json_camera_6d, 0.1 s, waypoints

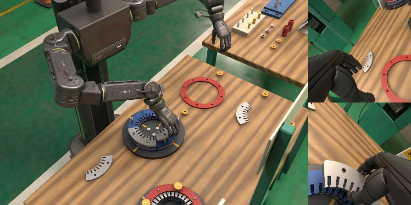R 64 106 1385, 1 69 72, 81 42 -42, 39, tips 13 13 105, 18 65 105, 3 65 106, -10 63 102, -23 60 92. L 284 -251 1530, 1 69 72, -44 -64 63, 54, tips 13 -6 105, 18 -72 105, 3 -72 105, -10 -73 102, -23 -75 92. Base. Camera 1172, -1 -69 -72
{"right": {"position": [0.064, 0.106, 1.385], "rotation": [0.593, -0.585, 0.553, 0.805, 0.423, -0.415], "gripper": 0.039, "thumb": [0.013, 0.013, 0.105], "index": [0.018, 0.065, 0.105], "middle": [0.003, 0.065, 0.106], "ring": [-0.010, 0.063, 0.102], "little": [-0.023, 0.060, 0.092]}, "left": {"position": [0.284, -0.251, 1.530], "rotation": [-0.900, 0.319, -0.297, -0.436, -0.644, 0.628], "gripper": 0.054, "thumb": [0.013, -0.006, 0.105], "index": [0.018, -0.072, 0.105], "middle": [0.003, -0.072, 0.105], "ring": [-0.010, -0.073, 0.102], "little": [-0.023, -0.075, 0.092]}, "base": [0.000, 0.000, 0.000]}

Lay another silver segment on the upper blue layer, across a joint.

{"right": {"position": [0.062, 0.111, 1.391], "rotation": [0.593, -0.585, 0.553, 0.805, 0.423, -0.415], "gripper": 0.025, "thumb": [0.013, 0.041, 0.097], "index": [0.017, 0.050, 0.102], "middle": [0.004, 0.055, 0.103], "ring": [-0.010, 0.059, 0.101], "little": [-0.023, 0.060, 0.092]}, "left": {"position": [0.284, -0.251, 1.530], "rotation": [-0.905, 0.311, -0.292, -0.426, -0.652, 0.628], "gripper": 0.054, "thumb": [0.013, -0.005, 0.105], "index": [0.018, -0.073, 0.105], "middle": [0.003, -0.072, 0.105], "ring": [-0.010, -0.073, 0.102], "little": [-0.023, -0.075, 0.092]}, "base": [0.000, 0.000, 0.000]}
